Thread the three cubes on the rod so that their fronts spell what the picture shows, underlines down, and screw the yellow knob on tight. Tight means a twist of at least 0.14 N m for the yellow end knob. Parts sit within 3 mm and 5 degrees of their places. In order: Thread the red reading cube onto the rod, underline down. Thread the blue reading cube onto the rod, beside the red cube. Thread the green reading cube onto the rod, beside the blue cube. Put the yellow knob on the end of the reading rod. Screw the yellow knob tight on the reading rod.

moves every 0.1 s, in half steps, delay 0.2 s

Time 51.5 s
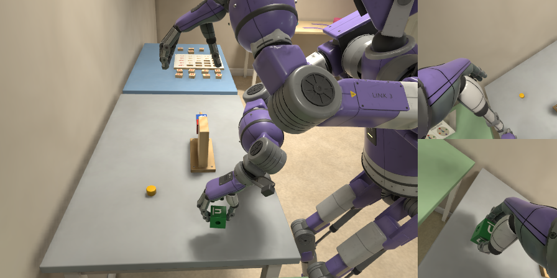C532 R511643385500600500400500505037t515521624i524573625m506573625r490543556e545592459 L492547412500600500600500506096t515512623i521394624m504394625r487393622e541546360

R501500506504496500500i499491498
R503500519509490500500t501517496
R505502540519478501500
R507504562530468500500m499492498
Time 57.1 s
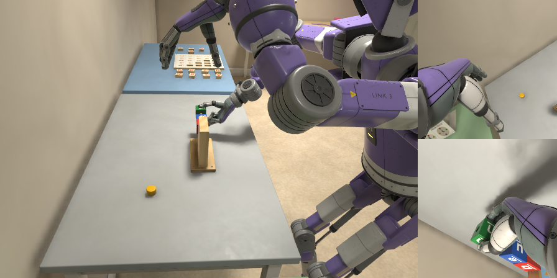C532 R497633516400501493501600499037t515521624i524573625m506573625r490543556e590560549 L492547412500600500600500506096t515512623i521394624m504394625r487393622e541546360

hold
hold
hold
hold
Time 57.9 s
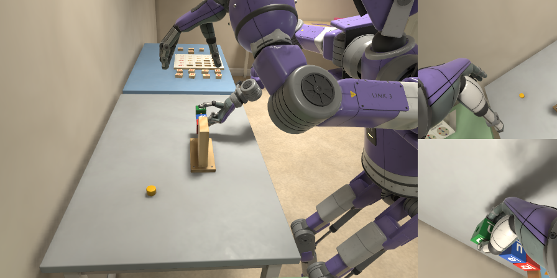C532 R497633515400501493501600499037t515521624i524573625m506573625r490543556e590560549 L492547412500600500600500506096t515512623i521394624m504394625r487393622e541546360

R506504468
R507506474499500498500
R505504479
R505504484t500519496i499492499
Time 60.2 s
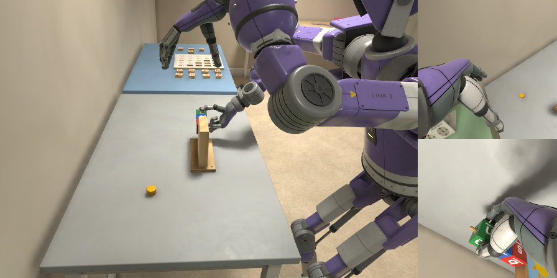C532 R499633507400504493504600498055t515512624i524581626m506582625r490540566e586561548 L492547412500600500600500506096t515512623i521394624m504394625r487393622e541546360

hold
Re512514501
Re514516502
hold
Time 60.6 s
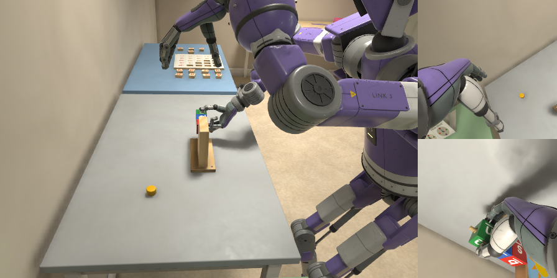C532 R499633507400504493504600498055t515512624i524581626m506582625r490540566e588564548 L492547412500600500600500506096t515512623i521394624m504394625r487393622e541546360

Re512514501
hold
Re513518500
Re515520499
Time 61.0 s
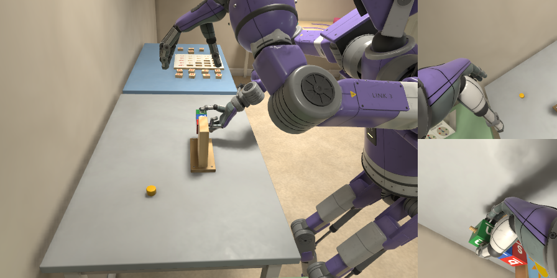C532 R499633507400504493504600498055t515512624i524581626m506582625r490540566e591567548 L492548412500600500600500506096t515512623i521394624m504394625r487393622e541546360

hold
Re512516498
Re515520499
Re517522498
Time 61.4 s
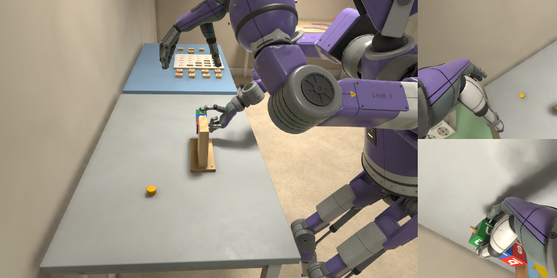C532 R499633507400504493504600499055t515512624i524581626m506582625r490540566e594570548 L492547412500600500600500506096t515512623i521394624m504394625r487393622e541546360

Re514520497
hold
hold
hold
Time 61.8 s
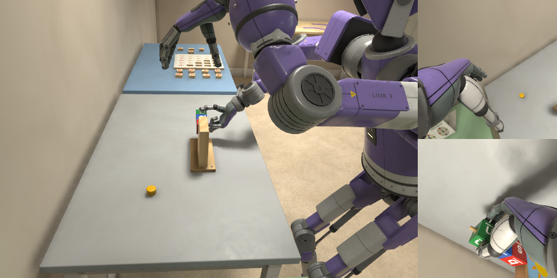C532 R499633507400504493504600498055t515512624i524581626m506582625r490540566e597574548 L492547412500600500600500506096t515512623i521394624m504394625r487393622e541546360

hold
R510498502
R524496503
R539488505
R547476505
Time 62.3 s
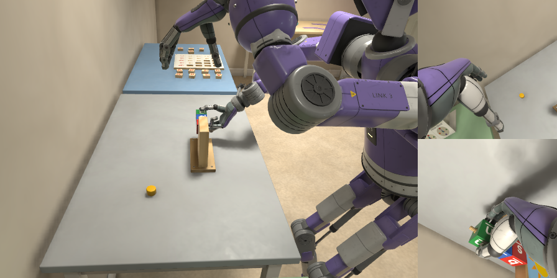C532 R500633507400504493504600498055t515512624i524581626m506582625r490540566e597572548 L492548412500600500600500506096t515512623i521394624m504394625r487393622e541546360

R538450503
R522430502
R507430501
R500450500
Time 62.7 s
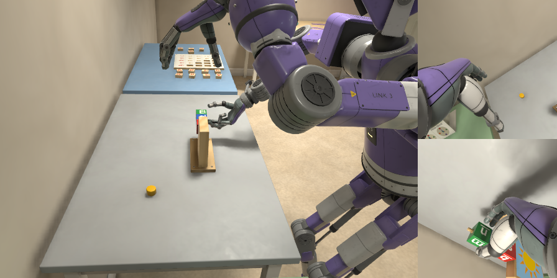C532 R508626508400504493504600498055t515512624i524581626m506582625r490540566e600558551 L492547412500600500600500506096t515512623i521394624m504394625r487393622e541546360

R498474501
hold
R500498500
hold
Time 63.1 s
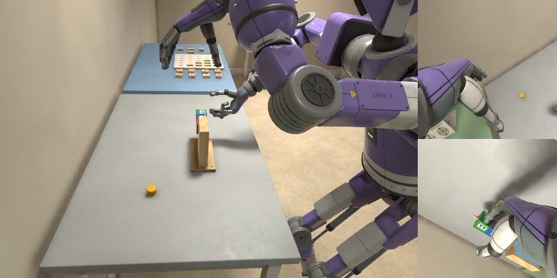C532 R509617508400504493504600498055t515512624i524581626m506582625r490540566e600552551 L492547412500600500600500506096t515512623i521394624m504394625r487393622e541546360

R500500500
B499503498
B499508493
B498514488
B497519483
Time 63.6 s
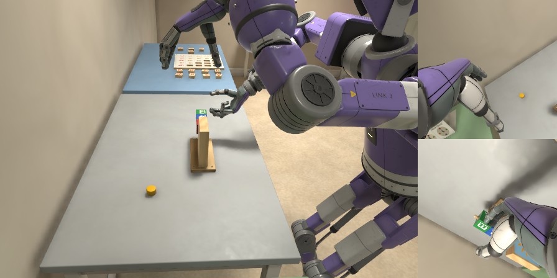C532 R509617508400504494504600498055t515512624i524581626m506582625r490540566e602552550 L492548412500600500600500506096t515512623i521394624m504394625r487393622e541546360

B495524480
B494529476
B494533472
B494535470
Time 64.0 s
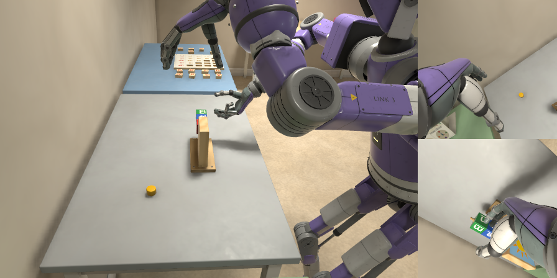C532 R515617506400504499504600498055t515512624i524581626m506582625r490540566e611552542 L493548411500600500600500501096t515512623i521394624m504394625r487393622e539546355

B494538468
B494538468
B494538467
B494538468
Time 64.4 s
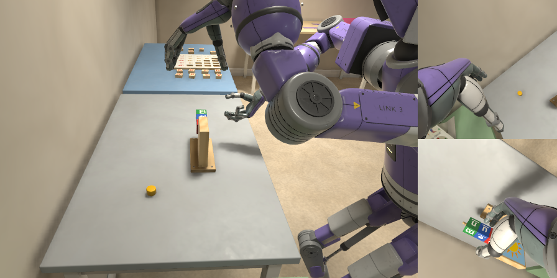C532 R526617500400504507503600498055t515512624i524581626m506582625r490540566e625552529 L496547408500600500600500492096t515512623i521394624m504394625r487393622e536546349

B494536470
B494533472
B495529475
B496526478
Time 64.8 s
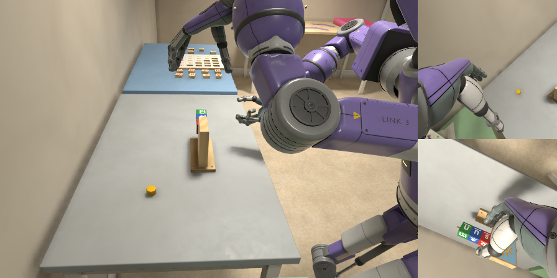C532 R536617494401504516503600498055t515512624i524581626m506582625r490540566e637552514 L498547405500600500599500483096t515512623i521394624m504394625r487393622e533546343

B496521482
B497515487
B498509492
hold
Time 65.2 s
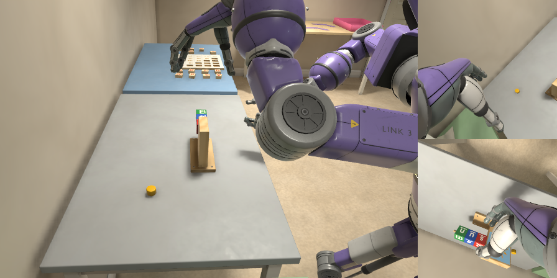C532 R543617490403504522503600498055t515512624i524581626m506582625r490540566e644552504 L499548402500600500597500477096t515512623i521394624m504394625r487393622e531546339

hold
hold
hold
hold
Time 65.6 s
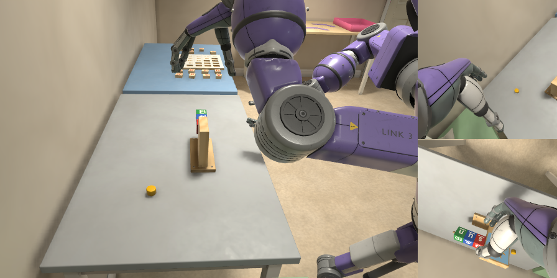C532 R544617489403504523503600497055t515512624i524581626m506582625r490540566e644552504 L499547403500600500597500476096t515512623i521394624m504394625r487393622e531546339

R500502500 L500502500
R500514500e496508502 L498514501e498514501
R502532499499500498500e492518502 L498532501499500498500e495530498
R502548499e490530503 L497548499e491540496
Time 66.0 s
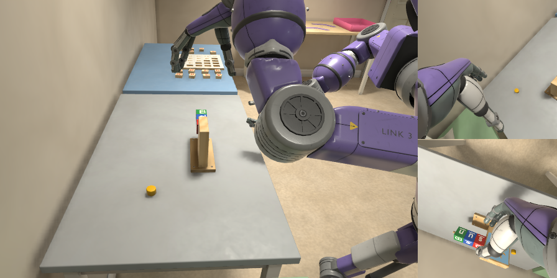C532 R544617489403504523503600497055t515512624i524581626m506582625r490540566e644553504 L499548403500600500597500476096t515512623i521394624m504394625r487393622e530547339

R500552500e490538503 L497554499e489546492
R500548500e490536503 L500548500e490544494
R500542500e488530502 L503542501e493540495
R500536500e488524502 L503534501e494532497
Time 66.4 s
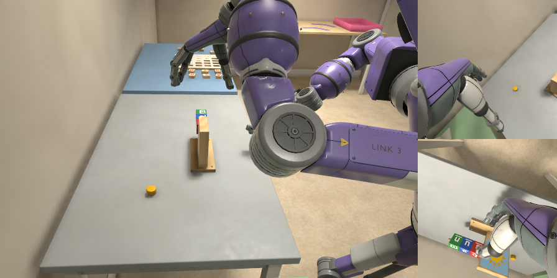C532 R544628489403505523504600497055t515512624i524581626m506582625r490540566e642560504 L499558403501600500597499476096t515512623i521394624m504394625r487393622e529556338

R498526501e488516502 L502526499e494528497
R498514501501500502500e487504500 L502514499501500502500e496518500
hold
hold
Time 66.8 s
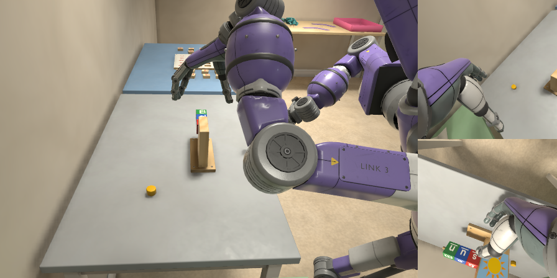C532 R544634489403504523504600497055t515512624i524581626m506582625r490540566e640563504 L499565403501600500597499476096t515512623i521394624m504394625r487393622e527562337

hold
R500502500
Rt500501500i500499500
R496502497496502500500m500499500
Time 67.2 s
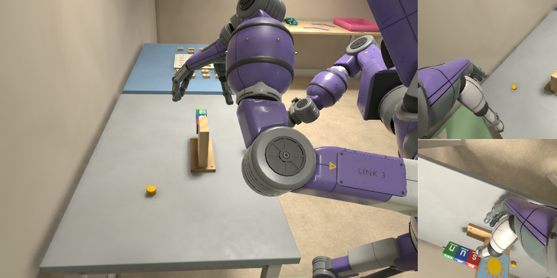C532 R544634489403504523503600498055t515512624i524581626m506582625r490540566e639563504 L499565403500600500597500476096t515512623i521394624m504394625r487393622e527562337

R493506490488506504500t500510500i500495500m500496500r500500499
R483512480479512507500t500503500i500497500m500498500r500500501
R472518467464520510500t500506500i500497500m500497500r500500501 L500500500
R464522458455524510500t501517497i499491498m500491498r500500498
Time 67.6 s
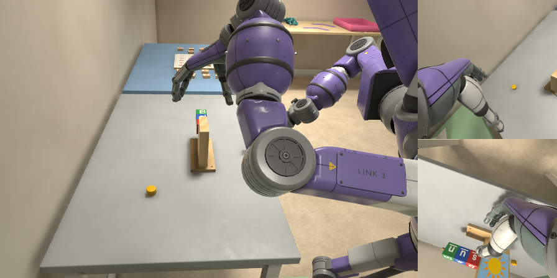C532 R543635488403504526501600492048t515516624i524579626m506580625r490540565e640568504 L499565403500600500597500476096t515512623i521394624m504394625r487393622e527562337

R461524451452528512500t500499500i500499500m500498500r500499500
R459522447449530511500i500502500r500500501
R457518444447530507500r500500501
R458512441450528504500
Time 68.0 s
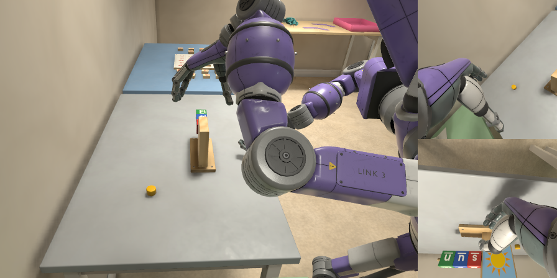C532 R535640480409507542490592462036t515523624i523574625m506575624r490540565e640594500 L499565403500600500597500476096t515512623i521394624m504394625r487393622e527562337

R457510435449528502500
R458508432449530497500
R458504432450530495500
R454500429450530495500
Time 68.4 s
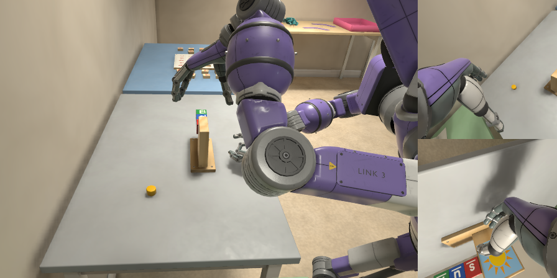C532 R527643468419523554477572435046t515516624i524577625m506577625r490540566e631615491 L499565403500600500597500476096t515512623i521394624m504394625r487393622e527562337

R453500432451530492500
R451498433450532490500
R445498434451534489500
R439496439453534488500
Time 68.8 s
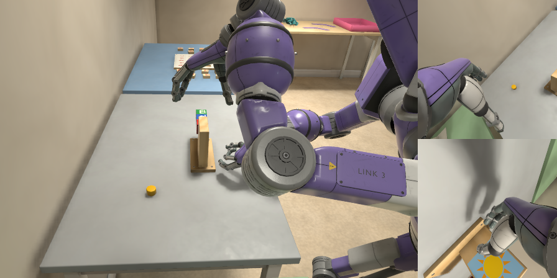C532 R518644454434547558464548420046t515516624i524577625m506577625r490540566e616628477 L499565403500600500597500476096t515512623i521394624m504394625r487393622e527562337

R433496445454534486500
R425494451456536485500
R417494458456538485500
R410492461459538486500
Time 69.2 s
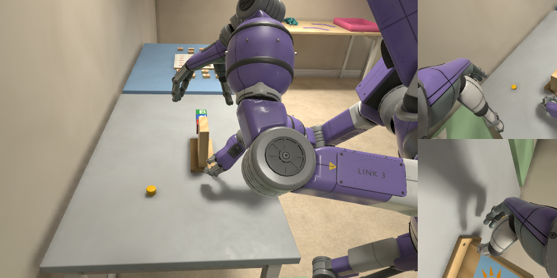C532 R506644441454572552447524419046t515516624i524577625m506577625r490540566e597633462 L499565403500600500597500476096t515512623i521394624m504394625r487393622e527562337

R407492465459538486500e410458452
R405490469460540485500e413436480
R403488474460542485500e414422491
R407488477462542488500e424420483
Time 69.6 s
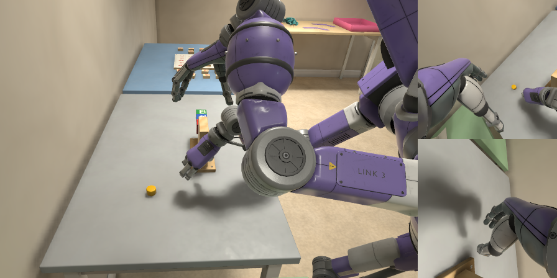C532 R488644433476590537427509432046t515516624i524577625m506577625r490540566e577624451 L499565403500600500597500476096t515512623i521394624m504394625r487393622e527562337

R410486479461542491500e431424466
R413486480461542491500
R419494479463542490500
R440506484474532493500e457430461
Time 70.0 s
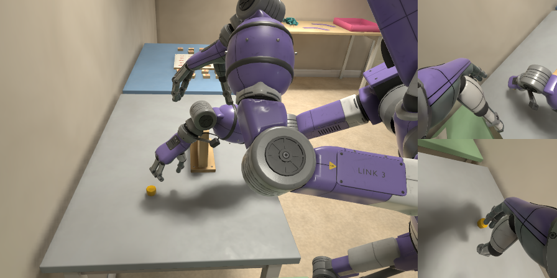C532 R468641426496599512409501458046t515516624i524577625m506577625r490540566e562607444 L499565403500600500597500476096t515512623i521394624m504394625r487393622e527562337

R469524493488516499500
R491528505496506502500
hold
hold
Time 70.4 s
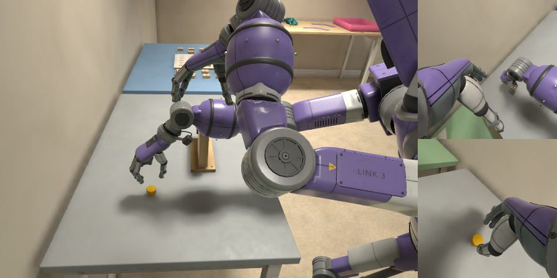C532 R460643422501600500404501472046t515516624i524577625m506577625r490540566e556598438 L499565403500600500597500476096t515512623i521394624m504394625r487393622e527562337

hold
hold
hold
R498500501
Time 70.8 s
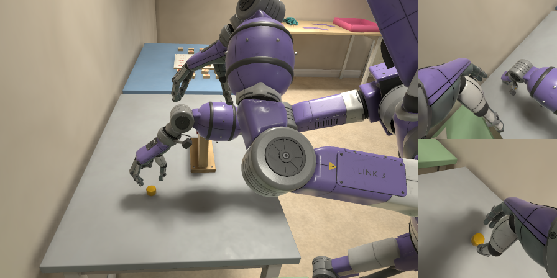C532 R460645423500600500404500472046t515516624i524577625m506577625r490540566e556598438 L499565403500600500597500476096t515512623i521394624m504394625r487393622e527562337

hold
R498500501
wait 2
R500502500
R501514502
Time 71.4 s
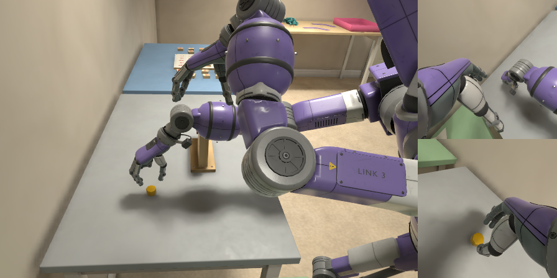C532 R460645423500600500404500472046t515516624i524577625m506577625r490540566e556598438 L499565403500600500597500476096t515512623i521394624m504394625r487393622e527562337

R501530502e505502504
R500542500e503500501
R499546503e502498495
R500538500e501498493
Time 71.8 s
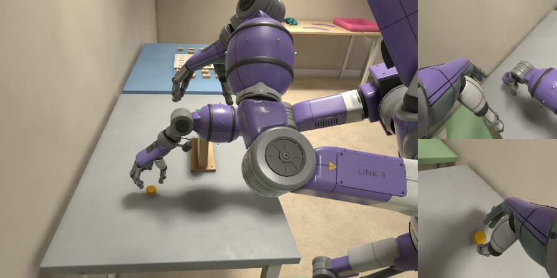C532 R460650423500600500404500472046t515516624i524577625m506577625r490540566e556598438 L499565403500600500597500476096t515512623i521394624m504394625r487393622e527562337

R500526500e502498495
R500510500e501500497
R500504500e504498498
hold
